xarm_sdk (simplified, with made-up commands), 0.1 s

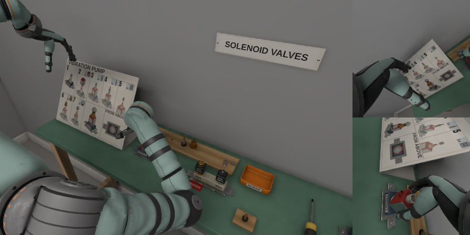R 467 -58 75, 12 -11 -99, 70 72 0, 59, tips 13 4 105, 20 75 106, 5 75 106. L 360 154 370, 0 0 -100, -98 -19 0, 81, tips 13 10 103, 18 -89 104, 3 -90 105. Base. Camera -1 -476 617, 70 41 -58, 52 -86 1
right.set_servo_cartesian([467.4, -57.8, 75.2, -180.0, 9.3, 135.9])
right.set_gripper_position(619)
right.move_thumb(12.5, 3.6, 104.6)
right.move_index(20.2, 74.9, 105.7)
right.move_middle(5.3, 74.8, 105.8)
left.set_servo_cartesian([359.7, 153.8, 369.5, 179.9, 0.0, -79.1])
left.set_gripper_position(850)
left.move_thumb(12.7, 10.3, 103.3)
left.move_index(17.8, -89.0, 104.3)
left.move_middle(3.4, -89.5, 105.3)
base.move(0.0, 0.0, 0.0)

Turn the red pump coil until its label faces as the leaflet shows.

right.set_servo_cartesian([467.8, -58.9, 76.5, -179.9, 1.0, 137.4])
right.move_thumb(12.6, 3.7, 104.7)
right.move_index(20.2, 75.1, 105.7)
right.move_middle(5.3, 75.0, 105.8)
left.set_servo_cartesian([359.7, 153.9, 369.5, 179.8, 0.0, -79.1])
